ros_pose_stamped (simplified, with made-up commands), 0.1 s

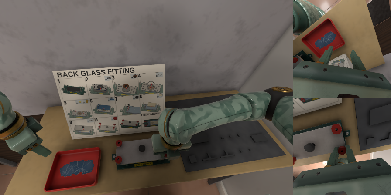R 294 -100 67, -1 -1 -100, 0 -100 1, 24. L 346 317 128, -1 0 -100, 71 71 -1, 56. Base. Head -7 49. Camera 153 -9 547, 66 -8 -75, -12 -99 0
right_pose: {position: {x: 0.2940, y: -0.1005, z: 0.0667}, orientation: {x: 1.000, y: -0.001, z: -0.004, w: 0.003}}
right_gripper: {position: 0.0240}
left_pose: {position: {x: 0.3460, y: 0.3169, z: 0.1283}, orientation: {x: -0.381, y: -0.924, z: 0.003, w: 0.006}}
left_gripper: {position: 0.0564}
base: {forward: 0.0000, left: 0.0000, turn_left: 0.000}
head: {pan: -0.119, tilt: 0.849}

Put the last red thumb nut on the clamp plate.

right_pose: {position: {x: 0.2933, y: -0.1013, z: 0.0603}, orientation: {x: 1.000, y: -0.001, z: -0.003, w: 0.002}}
right_gripper: {position: 0.0003}
base: {forward: 0.0001, left: 0.0000, turn_left: 0.000}
